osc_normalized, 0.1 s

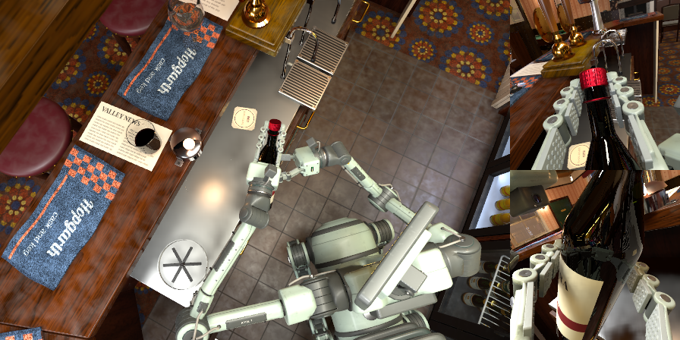R 464 263 243, 2 99 10, 81 5 -58, 71. L 540 216 355, 88 -47 -9, -47 -88 0, 31. Camera 224 349 1273, 23 -6 -97, -27 -96 -1

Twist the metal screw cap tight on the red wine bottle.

[0.000, 0.000, 0.000, 0.000, 0.000, 0.000, -0.06, -0.007, 0.002, -0.013, 0.000, 0.000, 0.000, 0.56]
